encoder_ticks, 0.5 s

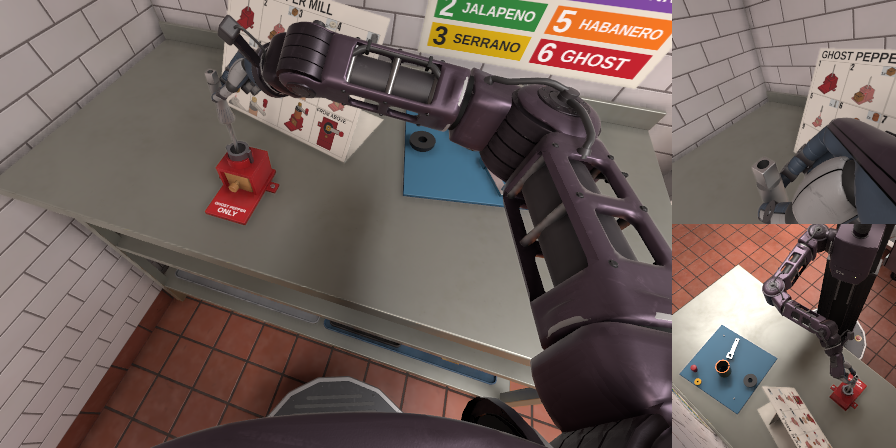R joints 83 17 -81 92 50 -45 105, 569 163 217, -1 79 -61, 100 1 0, 6, tips 13 27 105, 13 52 105, 6 38 53, -9 35 47, -18 35 43. Torso joints 666. Base. Head -2 57. Camera 122 -4 513, 54 -2 -84, -4 -100 0
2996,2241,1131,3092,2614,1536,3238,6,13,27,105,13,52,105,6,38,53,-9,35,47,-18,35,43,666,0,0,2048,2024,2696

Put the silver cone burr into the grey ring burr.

2989,2241,1130,3091,2606,1539,3239,0,15,39,101,15,41,102,5,38,53,-9,35,47,-18,35,43,666,0,0,2048,2024,2696
